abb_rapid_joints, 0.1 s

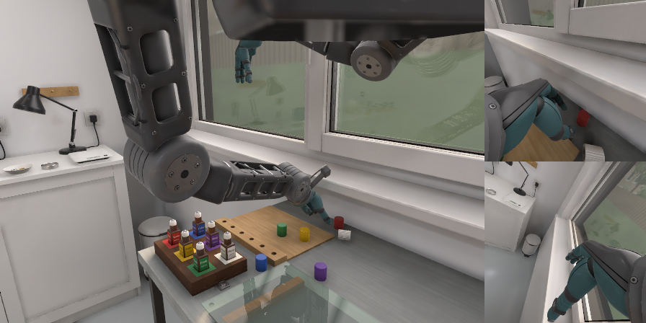R joints 58 8 -43 79 20 -90 39, 672 -45 420, 0 0 -100, 100 1 0, 96, tips 15 -12 123, 21 106 124, 4 106 125, -13 107 122. L joints 15 1 -63 68 -5 -26 75, 397 -191 41, -9 -58 -81, -99 16 0, 21, tips 15 -21 124, 15 -72 125, 6 -43 74, -10 -40 66. Torso joints 492. Camera -325 234 432, 93 -25 -27, -26 -96 -3
T_ROB_R: MoveAbsJ [58.0,8.3,-42.7,79.1,20.3,-89.7,38.8], vmax, fine, tool0;
T_ROB_R: g_MoveTo 96.0;
T_ROB_R: Set_thumb [15.0,-12.0,123.1];
T_ROB_R: Set_index [21.1,105.7,124.2];
T_ROB_R: Set_middle [4.0,106.3,125.3];
T_ROB_R: Set_ring [-12.5,106.7,121.6];
T_ROB_L: MoveAbsJ [14.7,1.4,-63.3,68.3,-5.3,-26.2,75.3], vmax, fine, tool0;
T_ROB_L: g_MoveTo 21.3;
T_ROB_L: Set_thumb [15.0,-21.5,123.9];
T_ROB_L: Set_index [15.4,-72.2,125.2];
T_ROB_L: Set_middle [6.1,-43.3,74.3];
T_ROB_L: Set_ring [-9.9,-39.6,65.7];
Set_torso [491.6];

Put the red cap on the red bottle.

T_ROB_L: MoveAbsJ [14.7,0.9,-63.2,67.5,-5.7,-26.0,75.4], vmax, fine, tool0;
T_ROB_L: Set_thumb [15.1,-21.3,123.9];
T_ROB_L: Set_index [15.4,-72.2,124.8];
T_ROB_L: Set_middle [5.9,-43.5,73.9];
T_ROB_L: Set_ring [-9.9,-39.6,65.8];
